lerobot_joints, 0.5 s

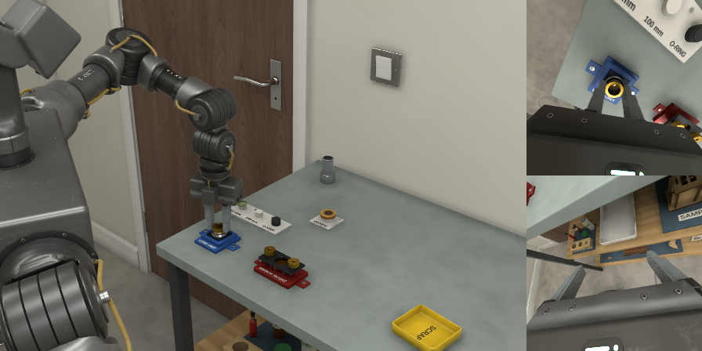R joints 11 28 -23 115 -57 -39 -107, 468 -124 767, 47 57 -67, 54 -79 -29, 110. L joints 102 53 -120 113 -68 -1 14, 457 382 863, 1 0 -100, 72 -69 0, 29. Torso joints 712. Base. Camera 74 -933 1699, 31 83 -46, 93 -36 -2
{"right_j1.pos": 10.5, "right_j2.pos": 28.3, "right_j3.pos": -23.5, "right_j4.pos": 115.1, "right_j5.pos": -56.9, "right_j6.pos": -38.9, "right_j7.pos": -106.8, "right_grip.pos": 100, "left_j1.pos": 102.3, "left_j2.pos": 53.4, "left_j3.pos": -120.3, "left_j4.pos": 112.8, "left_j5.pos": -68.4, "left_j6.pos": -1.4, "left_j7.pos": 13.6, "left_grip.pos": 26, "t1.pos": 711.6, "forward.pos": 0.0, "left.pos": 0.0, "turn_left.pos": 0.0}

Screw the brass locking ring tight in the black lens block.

{"right_j1.pos": 10.6, "right_j2.pos": 28.3, "right_j3.pos": -23.5, "right_j4.pos": 115.1, "right_j5.pos": -57.0, "right_j6.pos": -39.0, "right_j7.pos": -106.6, "right_grip.pos": 100, "left_j1.pos": 104.3, "left_j2.pos": 52.6, "left_j3.pos": -124.1, "left_j4.pos": 112.5, "left_j5.pos": -65.7, "left_j6.pos": -0.5, "left_j7.pos": -52.5, "left_grip.pos": 19, "t1.pos": 711.2, "forward.pos": 0.1, "left.pos": 0.0, "turn_left.pos": 0.0}
